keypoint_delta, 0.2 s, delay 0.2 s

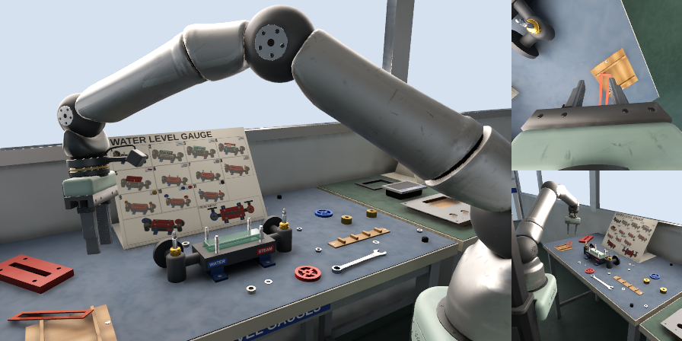R -279 279 604, 8 99 -13, 1 -13 -99, 44. Camera 1262, 0 24 97, 100 0 0

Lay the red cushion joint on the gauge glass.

R452537466505501491491498492
